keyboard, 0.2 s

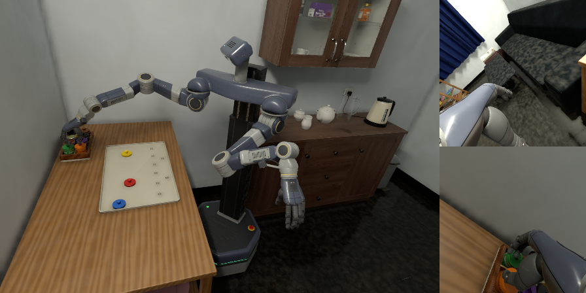R -689 698 1122, -4 100 5, -97 -3 -23, 32, tips 15 24 125, 24 70 125, 6 70 125, -10 40 62, -22 39 56. L 299 671 685, 0 100 0, -18 0 98, 96, tips 15 12 123, 21 -106 124, 4 -106 125, -13 -107 122, -28 -104 102. Base. Camera 817, 4 50 86, 100 -9 0

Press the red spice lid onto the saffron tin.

R> d41 f6 s19 x1 ring 0 0 1
